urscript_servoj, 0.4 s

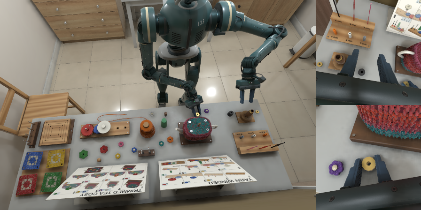R joints 17 4 -55 96 -8 -66 -144, 452 65 19, 63 27 -73, 40 -92 1, 28. L joints 53 73 -58 129 -139 68 60, 485 294 230, 71 1 -71, 1 -100 -1, 40. Torso joints 447. Base. Camera 864 -221 1052, -44 2 -90, 9 100 -2
servoj([0.2992, 0.0770, -0.9609, 1.6677, -0.1430, -1.1460, -2.5086]) # right
rq_move(191) # right
servoj([0.9184, 1.2698, -1.0173, 2.2555, -2.4245, 1.1842, 1.0498]) # left
rq_move(163) # left
set_torso([0.447])
set_base([0.000, 0.000, 0.0000])

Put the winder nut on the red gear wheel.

servoj([0.3097, 0.0726, -0.9511, 1.7163, -0.1285, -1.2022, -2.5277]) # right
rq_move(255) # right
